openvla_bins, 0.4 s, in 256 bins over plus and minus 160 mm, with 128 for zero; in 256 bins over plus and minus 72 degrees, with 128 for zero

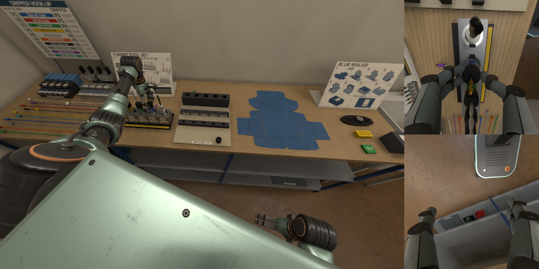R 308 393 568, 0 54 84, -91 -35 23, 126, tips 0 -75 146, 12 74 147, -12 74 147. L -315 -187 802, 0 55 84, -10 83 -54, 25, tips 0 22 145, 12 -20 147, -12 -21 146. Base. Head 24 57. Camera 738, 0 -55 -84

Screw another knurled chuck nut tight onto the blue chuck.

128 128 128 128 128 128 255 128 128 128 128 128 128 128 128 128 127 129 128 129 174 199 21 128 128 128 128 128 128 128 128 128 128 128 128 128 128
